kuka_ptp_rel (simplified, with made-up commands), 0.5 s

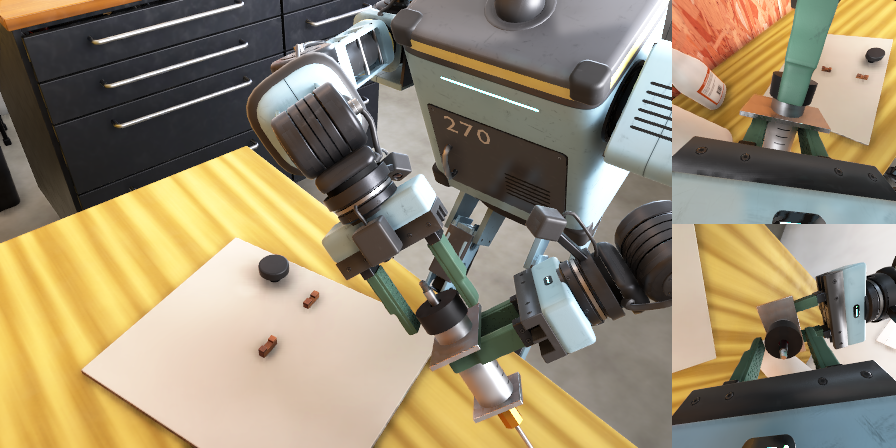R joints 121 -10 -65 42 -75 76 -159, 578 188 209, -5 70 -71, -50 60 62, 57. L joints -37 116 68 111 103 -34 152, 577 220 171, 57 -58 -57, -82 -44 -37, 38. Torso joints 413. Base. Camera 947 381 648, -58 -51 -63, -66 75 -1

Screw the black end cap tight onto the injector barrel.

R: PTP_REL {A1 -0.07, A2 0.19, A3 -0.06, A4 0.39, A5 -0.01, A6 -0.08, A7 0.60}
R: GRIP(39.3)
L: GRIP(28.3)
